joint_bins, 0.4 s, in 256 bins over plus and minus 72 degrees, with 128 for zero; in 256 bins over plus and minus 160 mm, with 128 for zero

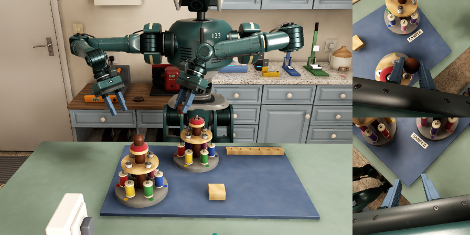R joints 107 91 -106 123 -78 65 -25, 384 -316 189, 27 39 -88, 82 -57 0, 43. L joints 105 16 -99 106 -99 59 46, 439 -81 221, 32 -38 -87, -77 -64 0, 30. Torso joints 473. Base. Camera 1435 -66 643, -91 -3 -42, -3 100 -1

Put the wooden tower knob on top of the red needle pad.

128 128 128 128 128 128 128 100 128 143 127 137 129 127 121 0 128 128 128 128
